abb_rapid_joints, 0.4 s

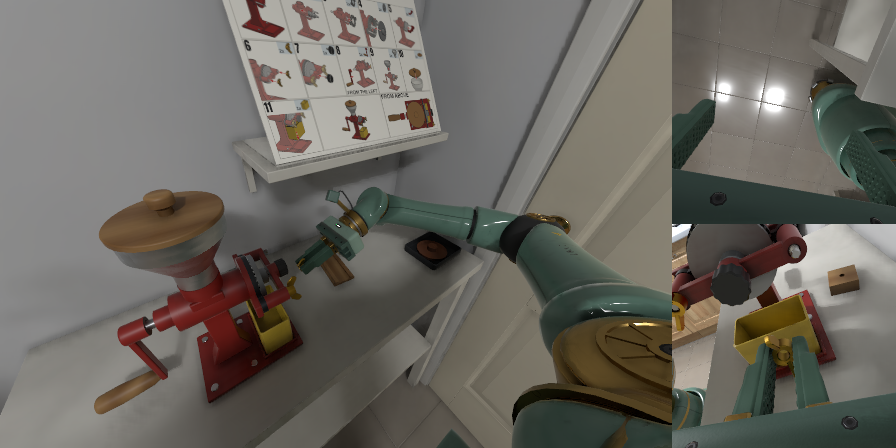R joints 70 64 -65 99 -58 71 -89, 491 -189 117, 0 93 -37, 99 -5 -15, 16. L joints 28 130 -25 121 147 -83 34, 330 465 181, 0 0 -100, 0 -100 0, 110. Torso joints 263. Base. Head -34 34. Camera 171 -50 455, 68 -47 -56, -57 -83 0
T_ROB_R: MoveAbsJ [69.8,63.8,-65.0,98.5,-57.6,70.9,-89.0], vmax, fine, tool0;
T_ROB_R: g_MoveTo 15.8;
T_ROB_L: MoveAbsJ [28.5,130.5,-24.7,120.9,147.3,-83.2,33.7], vmax, fine, tool0;
T_ROB_L: g_MoveTo 110.0;
Set_torso [262.6];
Set_base [0.0,0.0,0.0];
Set_head [-34.4,34.4];

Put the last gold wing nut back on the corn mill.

T_ROB_R: MoveAbsJ [63.9,57.2,-57.9,89.5,-45.8,74.6,-106.5], vmax, fine, tool0;
T_ROB_R: g_MoveTo 0.0;
